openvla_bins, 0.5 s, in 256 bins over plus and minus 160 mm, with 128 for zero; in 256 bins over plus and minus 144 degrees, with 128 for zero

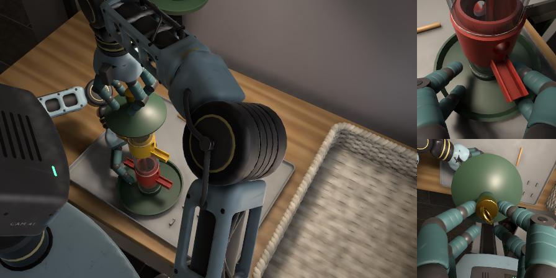R -151 -73 800, -2 59 81, 94 28 -19, 23, tips 18 -19 131, 19 20 131, -19 17 130, -19 -17 130. L -172 79 1094, 46 87 17, -80 49 -36, 60, tips 19 38 131, 19 -38 131, -19 -38 131, -19 38 131. Base. Camera 970, 1 -59 -81

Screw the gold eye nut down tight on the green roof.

128 128 128 128 129 129 17 129 129 127 128 125 127 128 126 127 128 130 127 128 128 128 128 128 128 137 128 128 128 128 128 128 128 127 127 128 128 128 128 128 128
